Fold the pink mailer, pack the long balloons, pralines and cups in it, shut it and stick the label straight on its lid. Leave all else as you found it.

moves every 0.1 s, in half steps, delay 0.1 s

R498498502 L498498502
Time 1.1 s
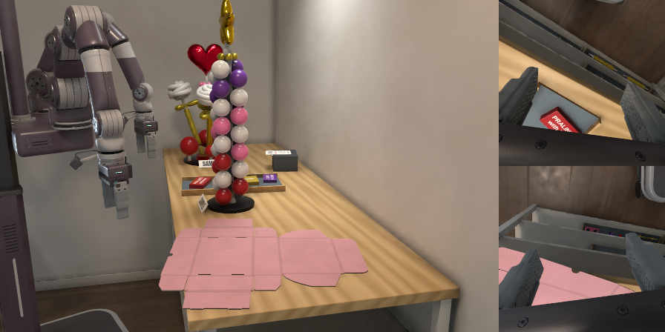C515 R413605547500600500446499584094e394486574 L404600691500600500446500584094e368483694

B500498498
B501492493
B502483486
L503500496 B502474480
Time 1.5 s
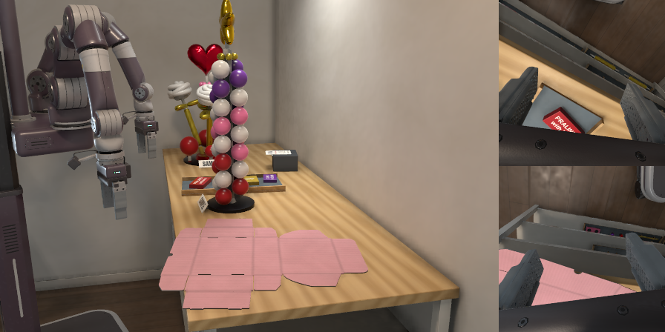C515 R412605545500600500447500585094e395486572 L405600688501600500447500585094e370483693

B502467473
B503460467
B503454462
B503449458
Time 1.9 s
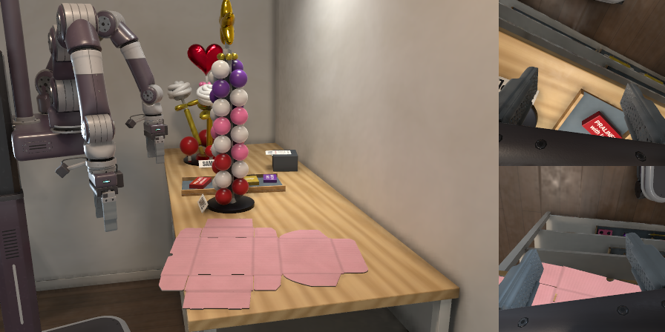C515 R412605524500600500455499589094e396486555 L418600668500600500455500589094e381483678

B503443454
B504440451
B504438449
B503437448
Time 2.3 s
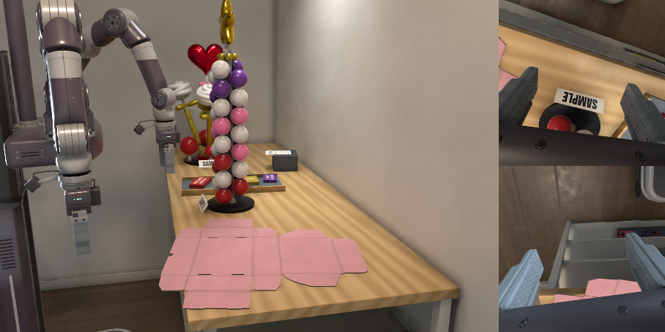C515 R407605492500600501468499595094e396486526 L434600633500600500468500595094e398483650

B503436448
B503438449
B503440451
B503443453
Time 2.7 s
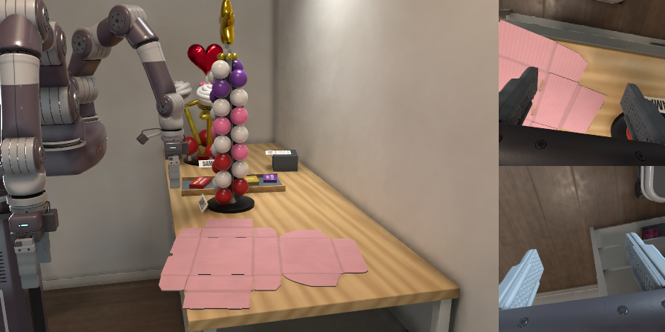C515 R396605458500600501483499599094e391486493 L445600593500600500484500599094e412483615

B504448457
B504452460
B503459466
B502466472
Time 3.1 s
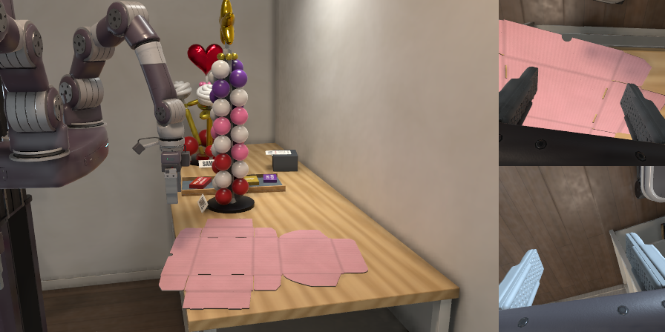C515 R384605432500600501496499600094e382486467 L449600560500600500497500600094e420483585

B502473478
B502481484
B501490491
hold
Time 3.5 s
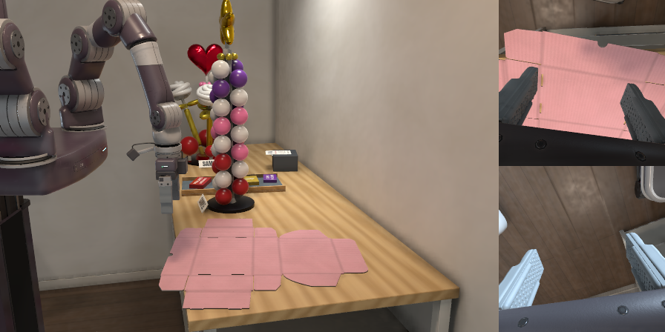C515 R377605420500600501502499600094e376485454 L449600544500600500503500600094e422483568

hold
hold
hold
hold
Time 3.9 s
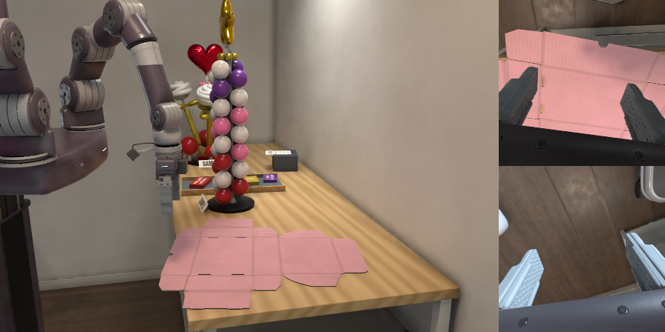C515 R376605421500600500502500600094e376486453 L450600545500600500503500600094e422483567

hold
hold
hold
R530506534500500500482 L527516530498500500460
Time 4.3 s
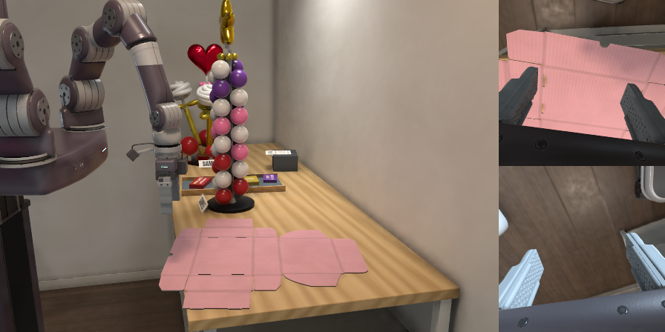C515 R376605420500600501502499600094e376486452 L450600544500600500503500600094e422483567

R563516565 L557532554496500499460
R576518578 L569540565494500501460
R576518578 L568540567496500501482
R574518578 L566540566496500499500
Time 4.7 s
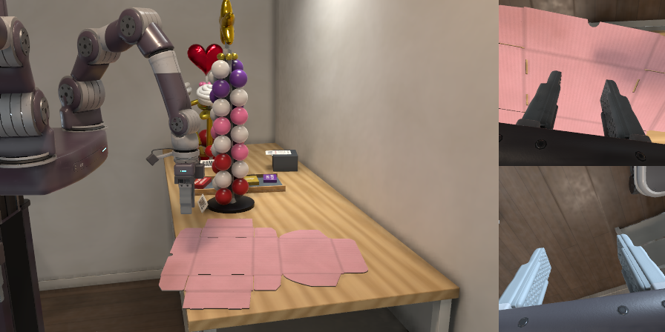C515 R389609433499600500502500600076e384485455 L461607555500600497503503600036e431488572

R572518578 L565538564496498497500
R572518578 L565538564496498497500
R572518578 L566538566496500499500
R572518578 L566538566496500499500
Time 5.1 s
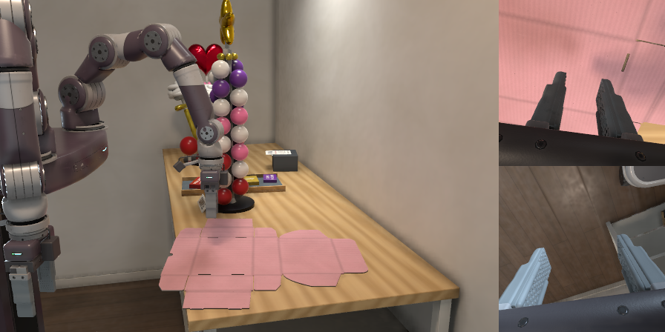C515 R405613450499600500502500600076e398486460 L476616569500600494502506600036e442497582

R572518578 L567538564496500499500
R573516576 L565540564496500499500
R575514574 L565538564495500497500
R575514574 L564538566
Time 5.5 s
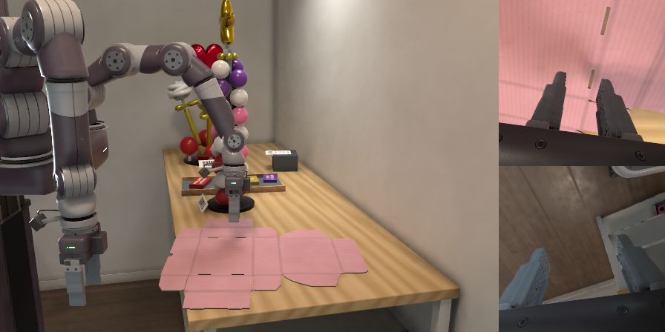C515 R421618466499600500502500600076e415490469 L491625583499599490502510599036e450509593

R575514574500500498500 L566538566496500499500
R575514574 L567540564496498499500
R579516577e505530591 L562540559496498499500e512550523
R579516577 L538532536496500497500
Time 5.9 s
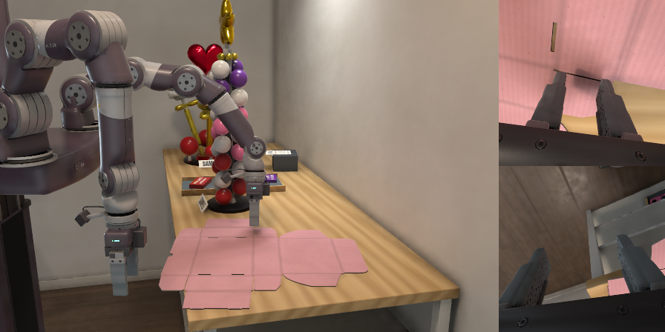C515 R437622483499600500502500600076e429494484 L505633596499599487501513599036e456525603

R572514571 L511528518
R572516578 L501522504500500498500
R575518576 L500516498
R575520576
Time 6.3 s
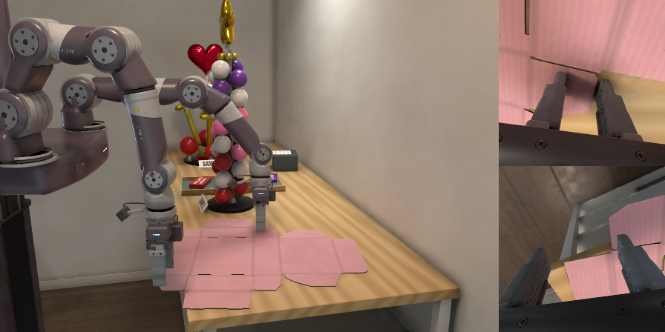C515 R453626499499600499502501600076e432501500 L508638600500599486502514599036e458533606

R576520578
R576518578
R577518576
R575518576
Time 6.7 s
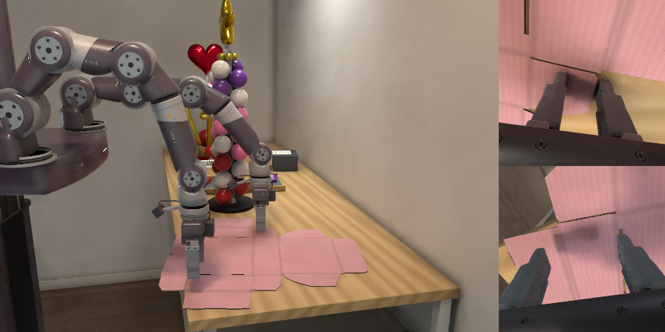C515 R469630516499600499502501600076e439509512 L508638600500599487501513599036e458534606

R575518576
R575518576
R570520571
R542520543
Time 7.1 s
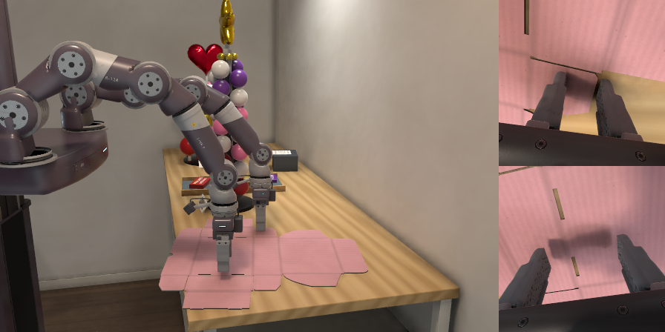C515 R485635532499600499502501600076e445519523 L508638600500599487501513599036e458534606

R515522515
R504520503
R500514500
R500508500
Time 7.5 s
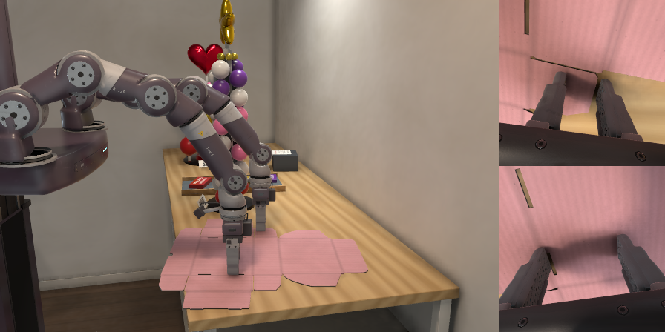C515 R489639536499600500502500600076e447527526 L508638600500599487501513599036e458533606

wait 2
R500504498
R500506498 L501506494498502500500
R500508498 L500506490
R500510500 L501506486
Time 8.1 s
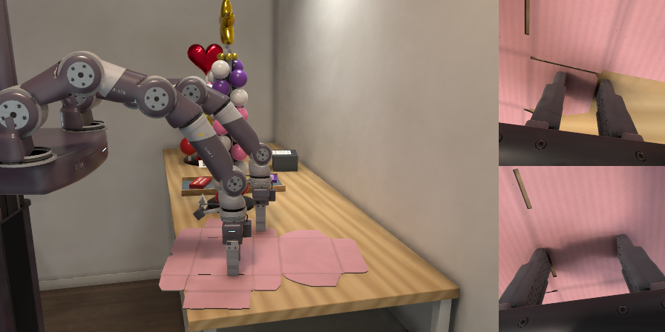C515 R489640536500600500502500600076e447528526 L508638600500599487502513599037e458534606

R500512500
R500514500 L500502490
R500518500 L500492492
L500482490
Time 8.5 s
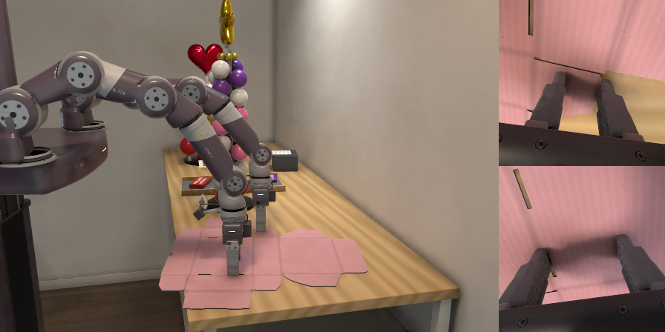C515 R489640536499600500502500600076e447528526 L508638599500599487502513599038e458534605

L499468485
R500520498 L500460480
L500458471
L499460465
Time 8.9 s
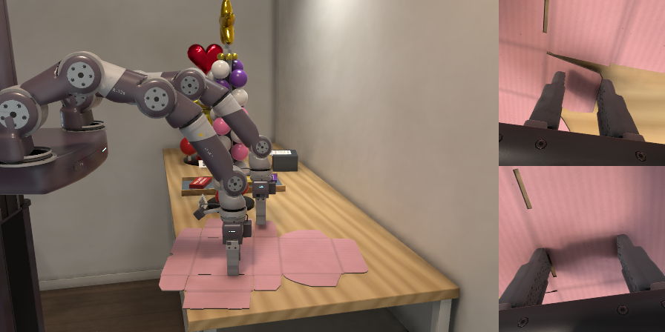C515 R489640536499600500502500600076e447528525 L508631597501599487502513599038e458528604

L497466455
L499472445
L501476441
L499486434
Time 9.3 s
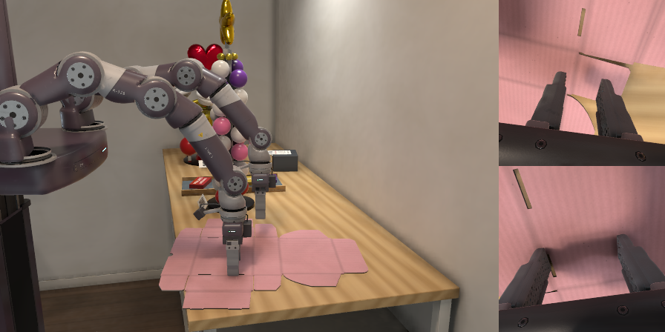C515 R489640536499600500502500600076e447528526 L508624587500599486502514599036e457521599

L499500433
L501516435
L499532441
L500542451
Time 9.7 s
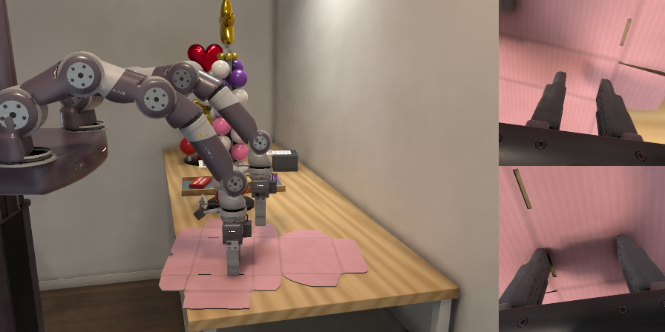C515 R489640536499600500502500600076e447528526 L508625573500599486502514599036e457522591

L500544467
L500542482
L501534496
L501524504
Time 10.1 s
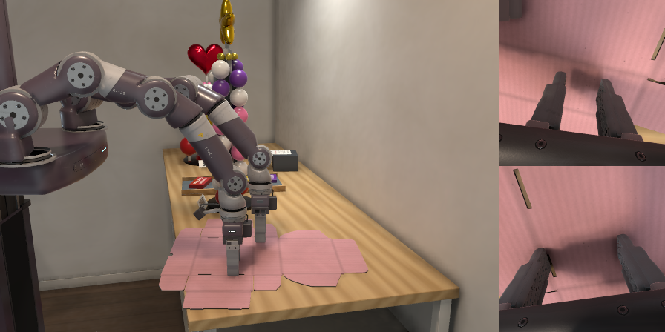C515 R489640536499600500502500600076e447528526 L507634567500599486502514599036e456532586

L503514507
L501504506502500500500
L503476515515500499500
L501448525527504499540
